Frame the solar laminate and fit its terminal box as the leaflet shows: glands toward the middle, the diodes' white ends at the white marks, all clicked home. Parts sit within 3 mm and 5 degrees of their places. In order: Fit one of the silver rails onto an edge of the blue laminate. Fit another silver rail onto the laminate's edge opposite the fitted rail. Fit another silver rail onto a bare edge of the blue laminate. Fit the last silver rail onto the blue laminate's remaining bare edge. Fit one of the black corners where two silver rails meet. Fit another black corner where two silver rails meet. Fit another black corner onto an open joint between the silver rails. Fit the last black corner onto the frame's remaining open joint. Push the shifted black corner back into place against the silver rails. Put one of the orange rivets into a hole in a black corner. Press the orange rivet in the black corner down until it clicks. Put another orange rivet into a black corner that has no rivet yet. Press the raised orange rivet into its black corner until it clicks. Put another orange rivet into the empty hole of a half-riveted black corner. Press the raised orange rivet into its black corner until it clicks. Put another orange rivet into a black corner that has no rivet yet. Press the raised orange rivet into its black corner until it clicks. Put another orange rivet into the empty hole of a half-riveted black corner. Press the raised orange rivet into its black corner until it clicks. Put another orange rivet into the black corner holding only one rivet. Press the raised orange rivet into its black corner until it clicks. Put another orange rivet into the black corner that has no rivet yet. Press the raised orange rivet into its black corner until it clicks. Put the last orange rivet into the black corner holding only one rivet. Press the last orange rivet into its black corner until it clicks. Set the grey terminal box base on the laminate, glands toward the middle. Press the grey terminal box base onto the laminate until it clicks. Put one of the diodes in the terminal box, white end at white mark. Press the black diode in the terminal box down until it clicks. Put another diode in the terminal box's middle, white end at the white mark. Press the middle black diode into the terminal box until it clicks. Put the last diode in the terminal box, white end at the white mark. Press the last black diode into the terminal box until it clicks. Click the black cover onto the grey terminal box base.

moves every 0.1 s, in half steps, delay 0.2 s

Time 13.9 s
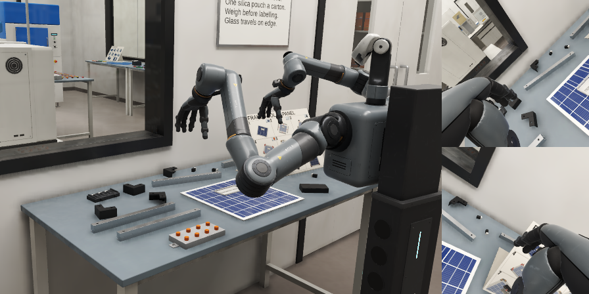C514 R554585710500600500447500585096t517487622i529606624m506607625r482607621e648547727 L483583627500600500554500416096t517513622i529394623m506393625r482393621e528595548

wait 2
Lr501511501
Lr504542495
Lr505563468
Lr503550450
Lr501523458
hold
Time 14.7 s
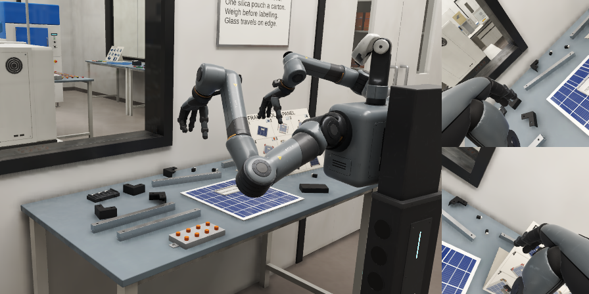C514 R554585711500600500447500585096t517487622i529606624m506607625r482607621e648547727 L483583627500600500554500416096t517513622i529394623m506393625r487450602e528595548

Lr500501493
Lm500501500r500499495
L495508494t500494502i499506501m500506500
L488520485500498500500t500489502i499511501m500512500
L477538472500496500500t500488501i499511500m500512500
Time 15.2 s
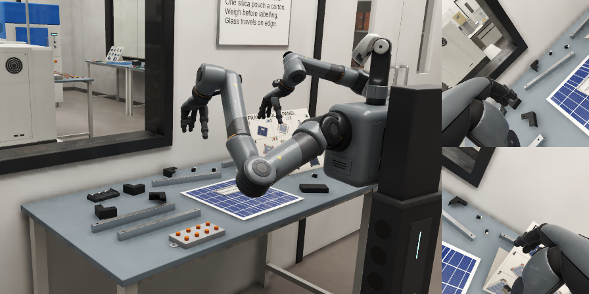C514 R554585711500600500447500585096t517487622i529606624m506607625r482607621e648547727 L483584627500600500554500416096t517513622i529394624m506394625r487460568e528595548

L468558459500496500500t500488500i499512500m500512500
L461582452500494500500t500490500i499512500m500512500
L459600450500490500500t500488500i499513500m500512500
L463612453500488500500t500487500i499512500m500512500
L468618459500488500500t500490500i500505500m500505500
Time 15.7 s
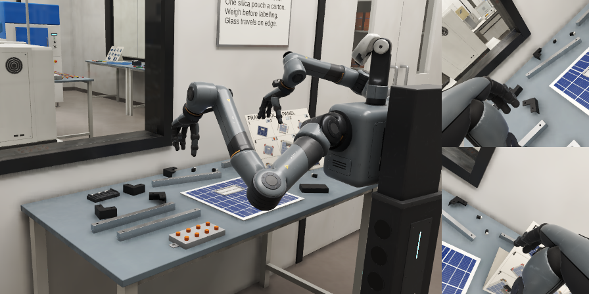C514 R554585711500600500447500585096t517487622i529606624m506607625r482607621e648547727 L475599617501600500558500418064t517495624i527415625m506413625r487460567e535603546

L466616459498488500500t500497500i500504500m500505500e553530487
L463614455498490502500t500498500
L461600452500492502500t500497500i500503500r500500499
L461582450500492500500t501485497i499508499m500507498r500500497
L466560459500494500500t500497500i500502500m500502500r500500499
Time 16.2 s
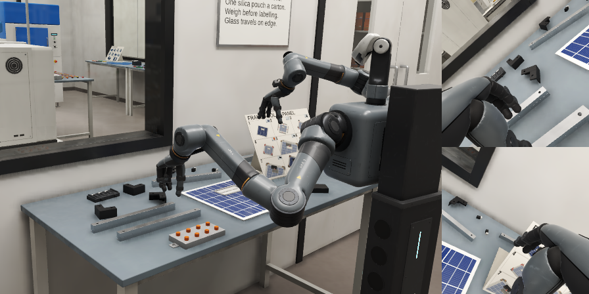C514 R554585711500600500447500585096t517487622i529606624m506607625r482607621e648547727 L466630605501600499566499425044t517484624i526424625m506423625r487460567e550613542

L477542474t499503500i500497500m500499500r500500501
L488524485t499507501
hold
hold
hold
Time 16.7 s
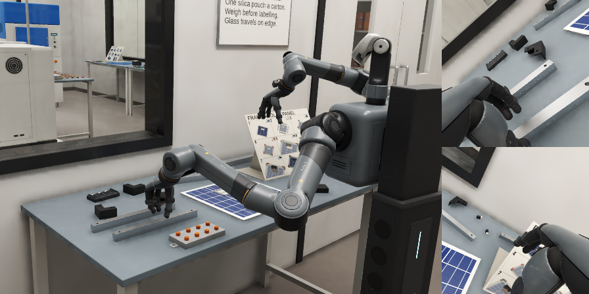C514 R554585711500600500447500585096t517487622i529606624m506607625r482607621e648547727 L459643597501600500568499427041t517481624i526424624m506425624r487460567e553616543

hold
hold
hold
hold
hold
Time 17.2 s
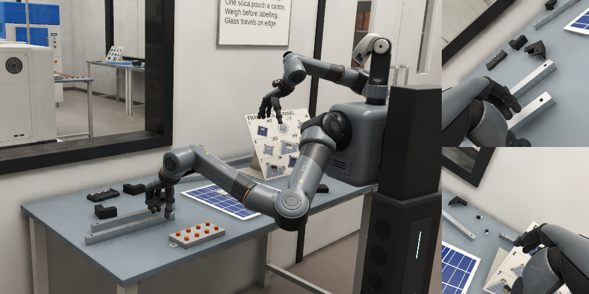C514 R554585711500600500447500585096t517487622i529606624m506607625r482607621e648547727 L459643597501600500568499427042t517482624i526424624m506424624r487460567e553616543

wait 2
L490492497
L477486490
L456490480
L437498470
L426502467500498502500
L429502469
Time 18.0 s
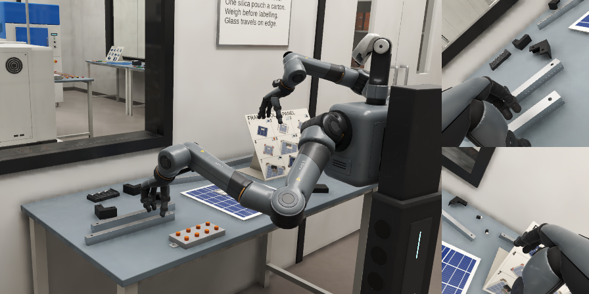C514 R555585711500600500447500585096t517487622i529606624m506607625r482607621e648547727 L454641595501600500568499427042t517482624i526424624m506424624r487460567e549615544

L447506477
L466508485
L485506493
hold
hold
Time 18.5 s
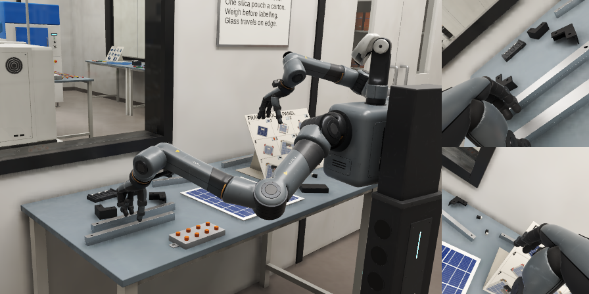C514 R554585711500600500447500585096t517487622i529606624m506607625r482607621e648547727 L438643588501600500569500427042t517482624i526424624m506424624r487460567e538611549

hold
hold
L500508500498502500500t500494500i500504500m500504500
L500516500498502498500
L500524500t500494500i500504500m500504500
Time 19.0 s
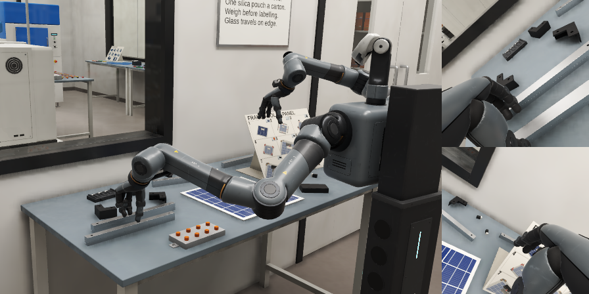C514 R554585711500600500447500585096t517487622i529606624m506607625r482607621e648547727 L438643587500600500569500427042t517482624i526424624m506424624r487460567e538611549

L500528500t500495500i500504500m500504500
L500522500t500496500i500504500m500504500
L500514500t500496500i500504500m500504500
Lt500496500i500504500m500504500
Lt500496500i500504500m500504500
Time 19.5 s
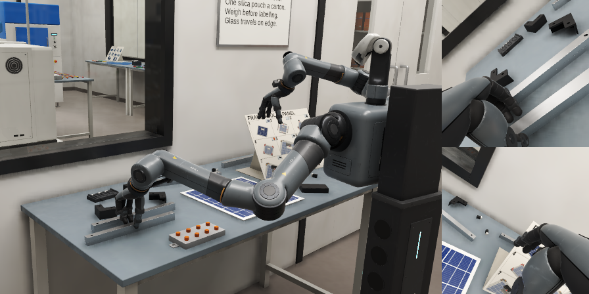C514 R554585711500600500447500585096t517487622i529606624m506607625r482607621e648547727 L438649587501600499568498427026t517473624i526431624m506431624r487460567e538612550

Lt500496500i500504500m500504500
Lt500501500i500504500m500504500
Lt500501500i500504500m500502500
Li500505500m500499500
Lt500499500i500501500m500501500
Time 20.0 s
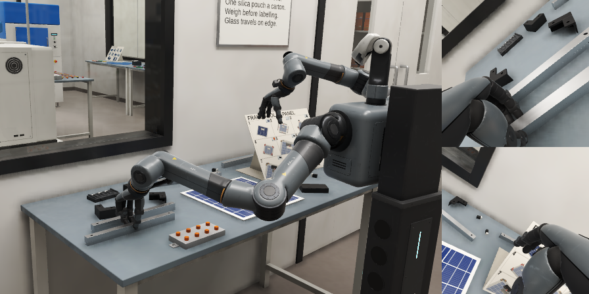C514 R554585711500600500447500585096t517487622i529606624m506607625r482607621e648547727 L438650587501600499568499427018t517471624i525436625m506437625r487460567e538612550

Lt501491498i500502499m500504499r500500499
Lt502483495i500505498m500507497r500500497
Lt502479493i499509497m500509496
L500496502r500500497
L502482502500502500500i499510497r500500497
L507464505500506500500r500500497
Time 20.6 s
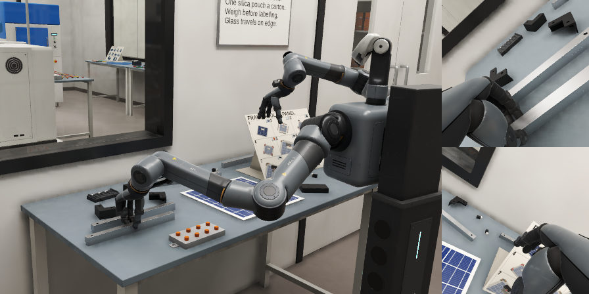C514 R554585711500600500447500585096t517487622i529606624m506607625r482607621e648547727 L438650587501600499568498427014t517468623i525438624m506438624r487460564e538612550

L518448516500514500500r500500497
L531438529500526500500
L549444547500538500500r500499497
L567460564500548500500
L575474571502554498500
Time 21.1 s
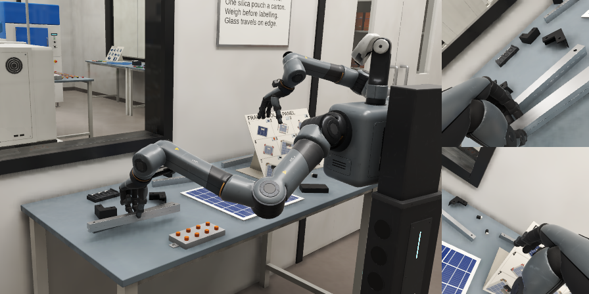C514 R554585710500600500447500585096t517487622i529606624m506607625r482607621e648547727 L441640591501600499560499420014t516468623i525438625m506438624r487460560e537610548

L576484573502558498500r500499498
L576490573500560498500
L576494573500560498500
L575498571502560498500e483494510
L576502573502562498500
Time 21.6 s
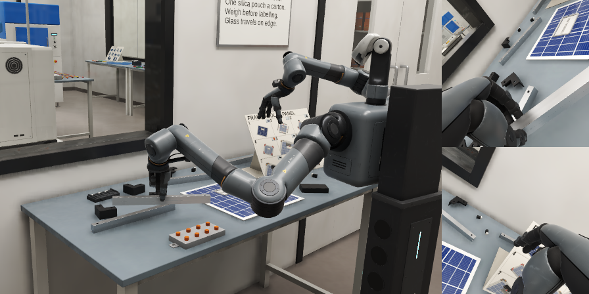C514 R554585710500600500447500585096t517487622i529606624m506607625r482607621e648547727 L460633609500600499514499401014t516468623i525438625m506438624r487458557e537609548

L576506573502562498500
L576510575502560498500
L576516575500558500500
L573522571500554500500
L562536558502544498500
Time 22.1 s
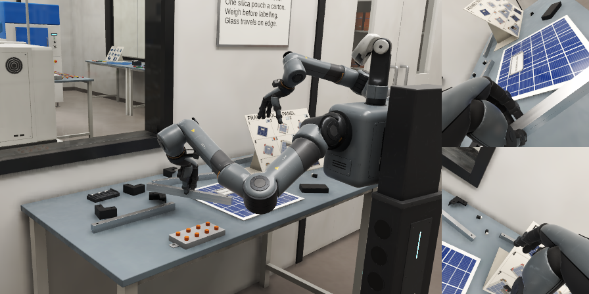C514 R554585711500600500447500585096t517487622i529606624m506607625r482607621e648547727 L480634629501600499459499409014t516468623i525438625m506438624r487458556e531608553

L544548540502532498500
L524548524502522498500
L511540511500512500500
L504522502500504500500
hold
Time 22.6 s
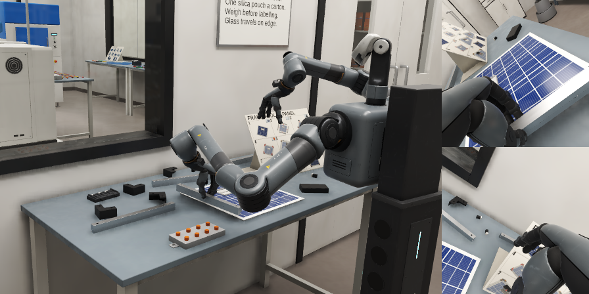C514 R554585711500600500447500585096t517487622i529606624m506607625r482607621e648547727 L494644642501600499429500430014t516468623i525438625m506438624r487458556e527611560

hold
hold
hold
L498502500502500500500
L498506500504500498500
L498508498
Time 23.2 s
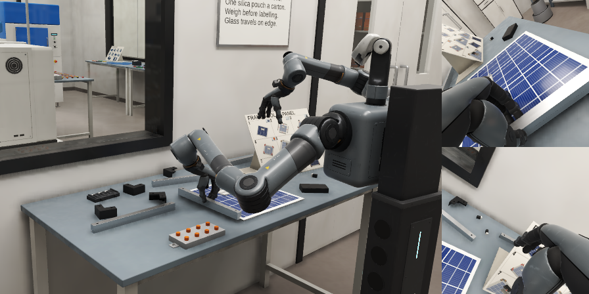C514 R554585711500600500447500585096t517487622i529606624m506607625r482607621e648547727 L495647642501600499427500431014t516468623i525438625m506438624r487458556e528611560

L498506500
L502506502
L504502504
L507500505
L507500505
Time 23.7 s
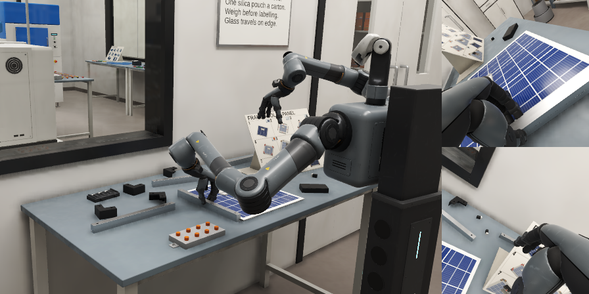C514 R554585711500600500447500585096t517487622i529606624m506607625r482607621e648547727 L494649643502600501427502431014t516468623i525438625m506438624r487458556e528612561

L507500505
L507498505
hold
L502500502
hold
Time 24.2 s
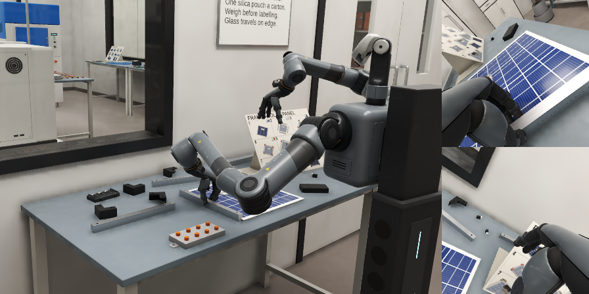C514 R554585711500600500447500585096t517487622i529606624m506607625r482607621e648547727 L496649644502600501427502431014t516468623i525438625m506438624r487458556e528613561

hold
Lt502486496i499508497m500507497r500499500
L500502500t501495499i500503499m500502499r500499500
L500500500t500501500i500499500m500499500r500501500
Lt500501500i500499500m500499500r500501500
L500498500t500501500i500498500m500498500
L500496500t500502500i500498500m500498500
L498480498500498500500t500506500i501494500m500494500r500500502
L493464495500494500500t500511500i501489500m500489500r500501505
L476454484500482500500i501490500r500501507
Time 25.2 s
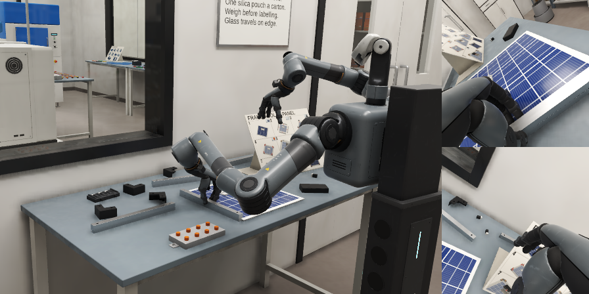C514 R554585711500600500447500585096t517487622i529606624m506607625r482607621e648547727 L496649644502600501427502431019t516471624i525436625m506435624r487458556e528613561

L453452473500466500500r500501506
L432464461500452500500r500501505
L421476456500442502500m500499500
L417486452500436502500r500500502
L419490454500436500500
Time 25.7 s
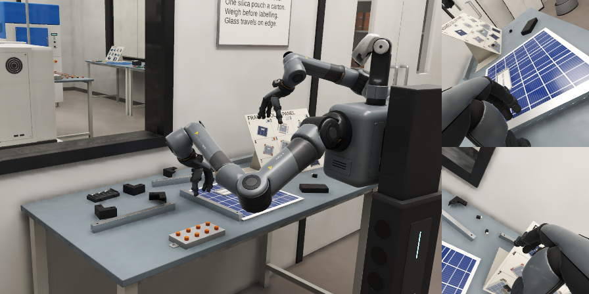C514 R554585711500600500447500585096t517487622i529606624m506607625r482607621e648547727 L487638639502600501445502416041t516482624i526424625m506425624r487460565e529610558

L421494456498434500500
L421498456498432502500
L421500456498434502500
L419502454498434500500
L417504454498436502500
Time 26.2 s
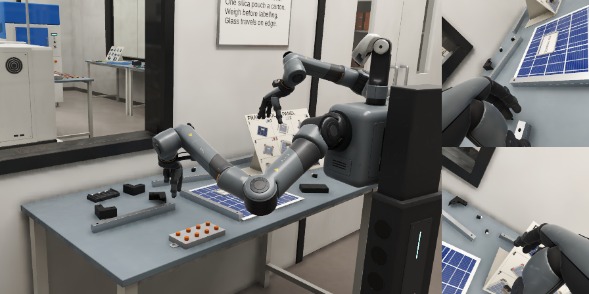C514 R554585711500600500447500585096t517487622i529606624m506607625r482607621e648547727 L465636626501600501504501400042t516482624i526424625m506424624r487460566e533610553

L415508452498438502500
L421512456500446502500
L430518463500456502500
L451526475498472500500e491496507
L475528486498484500500
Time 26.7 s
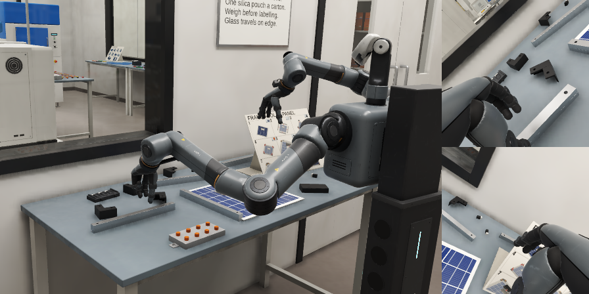C514 R554585711500600500447500585096t517487622i529606624m506607625r482607621e648547727 L443638613500600501558500418042t516482624i526424625m506424624r487460566e532610554

L489518495
hold
hold
hold
L504508500t501497500i500503500m500502500
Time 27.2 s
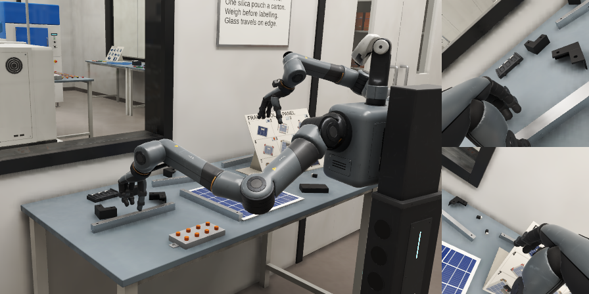C514 R554585711500600500447500585096t517487622i529606624m506607625r482607621e648547727 L436643610500600500569500428042t516482624i526424625m506424624r487460566e531610555

L506516499t501495500i500505500m500504500
L504524500498500500500m500504500
L502528500t500496500i500505500m500504500
L500524500t500496500i500505500m500504500
L500514500t500496500i500505500m500504500
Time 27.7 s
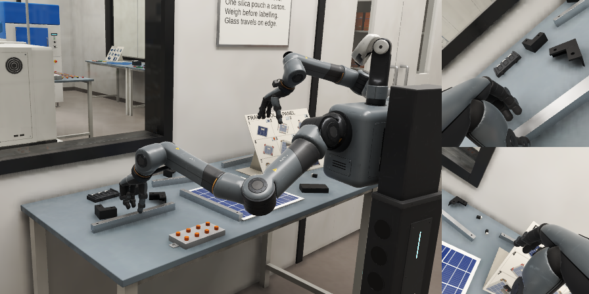C514 R554585711500600500447500585096t517487622i529606624m506607625r482607621e648547727 L436646609500600499569499428034t517478624i526428625m506427624r487460566e532611555

L500506500t500496500i500505500m500504500
Lt500496500i500505500m500504500
Lt500496500i500505500m500504500
Lt500496500i500505500m500504500
Lt500496500i500501500m500504500
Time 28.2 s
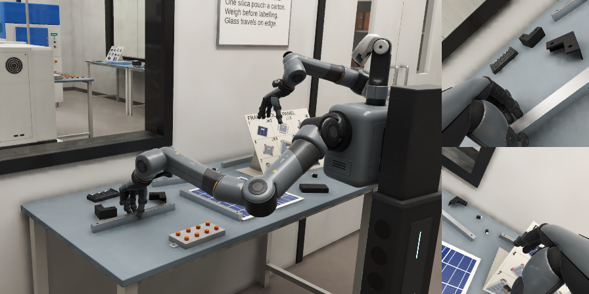C514 R554585711500600500447500585096t517487622i529606624m506607625r482607621e648547727 L436649609500600499569499428022t517473624i525436625m506434624r487460566e532612555

Lt500501500m500504501
Lm500502500
Lt500491498i499506499m500502499r500500499
Lt501482495i499509497m500505497r500500497
Lt502478493i499511496m500508496
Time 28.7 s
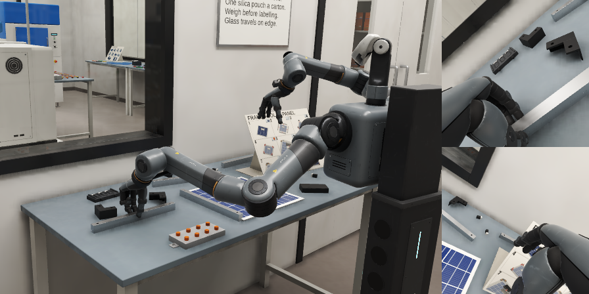C514 R554585711500600500447500585096t517487622i529606624m506607625r482607621e648547727 L436649609500600499569499428018t517472624i525438625m506438625r487460566e532612555

L502496500r500500497
L506482501500502500500i499511496r500500497
L515468505500506500500r500500497
L536462515500518500500r500500497
L560462522500534500500
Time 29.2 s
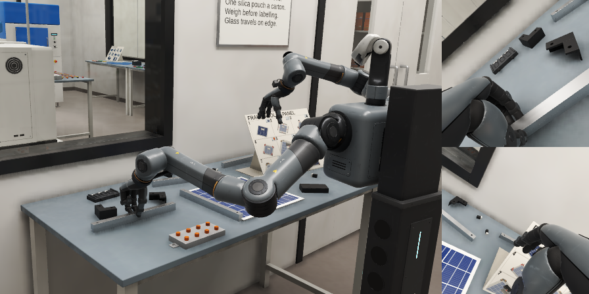C514 R554585711500600500447500585096t517487622i529606624m506607625r482607621e648547727 L437648609500600499569499427014t516469623i525439625m506438624r487460562e532612555

L579470526500550500500r500499497
L587480529500558500500
L587484529500564498500
L583484528500566498500r500499499
L581482528500566498500
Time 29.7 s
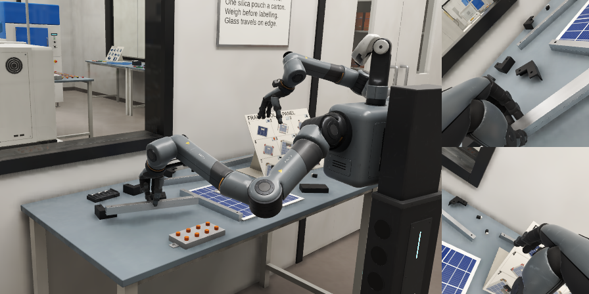C514 R554585711500600500447500585096t517487622i529606624m506607625r482607621e648547727 L453640615499600499540499408014t516469623i525439625m506438624r487459558e536610550

L581482528500566498500
L583484530500568498500
L583486530500566498500
L585488530500566498500
L587492529500564498500
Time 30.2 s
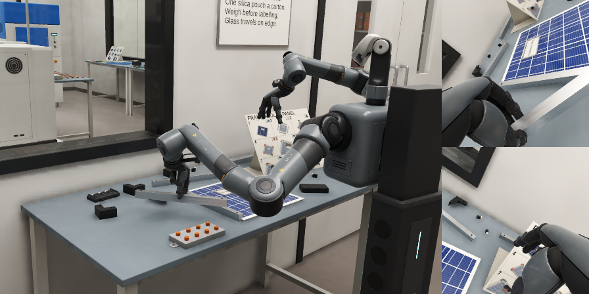C514 R554585711500600500447500585096t517487622i529606624m506607625r482607621e648547727 L475636623499600499480499402014t516469623i525439625m506438624r487458557e536609549

L583496528500556498500
L577496526500544498500
L558498520500532498500
L542498514500520498500
L521498508500510498500
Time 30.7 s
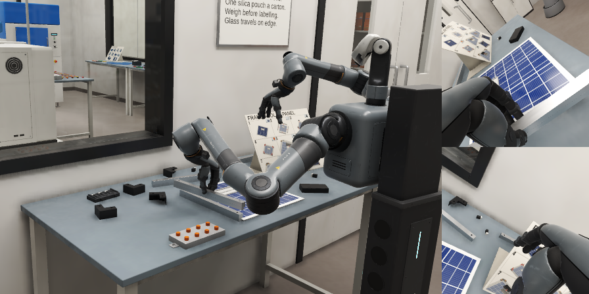C514 R554585711500600500447500585096t517487622i529606624m506607625r482607621e648547727 L497634631499600499434499425014t516469623i525439625m506438624r487458557e533608551

Lt504480493m500509496r500499499
hold
hold
R502496500 L500496500e502492496
R502486500e500486500 L502486500e502482496
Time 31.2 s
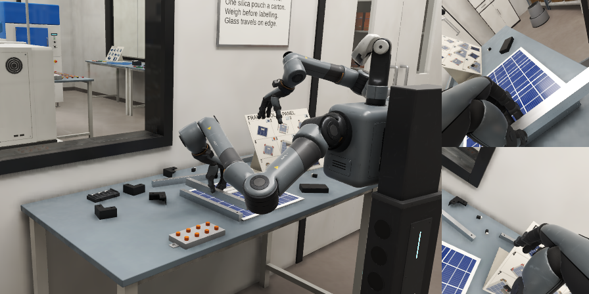C514 R554585711500600500447500585096t517487622i529606624m506607625r482607621e648547727 L502634633500600499426499432014t517469623i525439625m506439624r486457556e533608551

R500474500e500474500 L502474500e502472498
R500462500e500462500 L500460500e500462500
R502450500e500454500 L500450500e500456500
R502442500e500450498 L500442500e498452500
R500448500e500452498 L502446500e500454498
